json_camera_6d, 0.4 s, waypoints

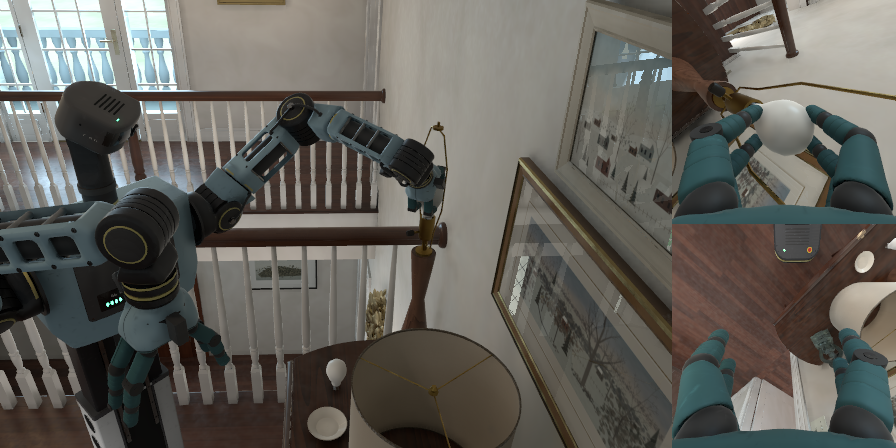R -209 194 646, -1 86 51, 68 -37 64, 112, tips 19 -66 131, 19 66 131, -19 66 131, -19 -66 131. L 216 -69 1178, 33 23 92, 30 -94 13, 42, tips 19 29 130, 19 -30 131, -19 -31 131, -19 30 131. Camera 1973, 1 -86 -51
{"right": {"position": [-0.209, 0.194, 0.646], "rotation": [-0.734, -0.353, 0.580, 0.679, -0.366, 0.636], "gripper": 0.112, "thumb": [0.019, -0.066, 0.131], "index": [0.019, 0.066, 0.131], "middle": [-0.019, 0.066, 0.131], "ring": [-0.019, -0.066, 0.131]}, "left": {"position": [0.216, -0.069, 1.178], "rotation": [-0.896, -0.236, 0.376, 0.302, -0.945, 0.128], "gripper": 0.042, "thumb": [0.019, 0.029, 0.130], "index": [0.019, -0.030, 0.131], "middle": [-0.019, -0.031, 0.131], "ring": [-0.019, 0.030, 0.131]}}

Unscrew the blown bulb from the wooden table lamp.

{"right": {"position": [-0.209, 0.194, 0.646], "rotation": [-0.734, -0.353, 0.580, 0.679, -0.367, 0.636], "gripper": 0.112, "thumb": [0.019, -0.066, 0.131], "index": [0.019, 0.066, 0.131], "middle": [-0.019, 0.066, 0.131], "ring": [-0.019, -0.066, 0.131]}, "left": {"position": [0.216, -0.070, 1.179], "rotation": [-0.873, -0.256, 0.415, 0.326, -0.940, 0.105], "gripper": 0.041, "thumb": [0.019, 0.029, 0.130], "index": [0.019, -0.030, 0.131], "middle": [-0.019, -0.032, 0.131], "ring": [-0.019, 0.031, 0.131]}}
